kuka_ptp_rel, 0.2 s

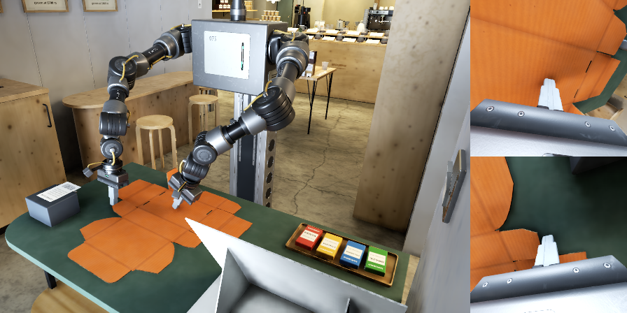R joints 78 3 -125 50 -50 6 -35, 630 -140 13, 12 1 -99, 0 -100 -1, 0. L joints 72 20 -113 79 -34 3 -32, 521 60 15, 1 -47 -88, 0 -88 47, 0. Torso joints 795. Base. Camera 1262 776 672, -77 -49 -42, -55 84 2

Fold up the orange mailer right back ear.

R: PTP_REL {A1 0.03, A2 -0.02, A3 0.17, A4 -0.01, A5 0.04, A6 0.10, A7 0.05}
L: PTP_REL {A1 0.00, A2 -0.07, A3 0.00, A4 -0.11, A5 -0.03, A6 0.06, A7 0.00}
